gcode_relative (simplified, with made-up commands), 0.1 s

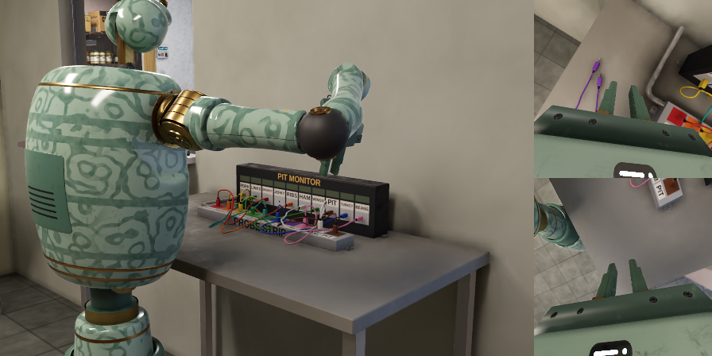R 371 -364 1084, 6 29 -96, 98 -20 0, 23. L 588 482 948, 47 16 -87, 33 -95 0, 23. Base. Camera -723 -1220 1311, 71 68 -18, 70 -72 0

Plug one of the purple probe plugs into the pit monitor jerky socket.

T2 G91 G1 X-3.8 Y14.2 Z-10.8 A0.0 B0.0 C0.8 S22.7
